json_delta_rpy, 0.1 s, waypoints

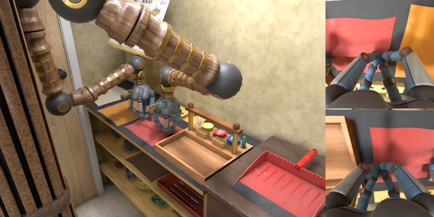R 524 27 842, 0 9 -100, 71 70 6, 1, tips 0 -8 179, 11 0 179, -1 12 180, -12 4 179. L 528 216 842, 1 -9 -100, -70 71 -7, 9, tips 0 24 174, 10 8 179, 6 -5 179, -3 4 181. Base. Camera -171 -857 1531, 54 71 -46, 78 -63 -5

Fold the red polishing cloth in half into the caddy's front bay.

{"right": {"position": {"x": -1.7, "y": -0.8, "z": 28.8}, "rotation": {"roll": -0.1, "pitch": 0.2, "yaw": 0.0}, "thumb": {"thumb_x": 0.0, "thumb_y": 18.0, "thumb_z": -12.0}, "index": {"index_x": -28.1, "index_y": 0.0, "index_z": -19.2}, "middle": {"middle_x": 1.0, "middle_y": -28.9, "middle_z": -19.5}, "ring": {"ring_x": 26.1, "ring_y": -4.2, "ring_z": -18.3}}, "left": {"position": {"x": -3.1, "y": 0.8, "z": 29.1}, "rotation": {"roll": 0.0, "pitch": 0.9, "yaw": -0.3}, "grip": 0.00, "thumb": {"thumb_x": 0.0, "thumb_y": -5.3, "thumb_z": -3.2}, "index": {"index_x": -27.7, "index_y": -8.6, "index_z": -18.3}, "middle": {"middle_x": -6.0, "middle_y": 28.3, "middle_z": -18.9}, "ring": {"ring_x": 30.7, "ring_y": -4.7, "ring_z": -20.3}}, "base": {"forward": -0.1, "left": 0.4, "turn_left": 0.0}}
